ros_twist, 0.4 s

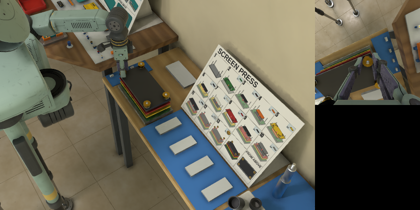R 545 144 103, 0 0 -100, 42 91 0, 25. Camera 154 -799 1099, 32 55 -77, 86 -51 -1

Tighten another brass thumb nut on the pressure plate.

twist: {linear: {x: 0.000, y: 0.000, z: 0.000}, angular: {x: 0.00, y: 0.00, z: 0.51}}
gripper: {position: 0.036}
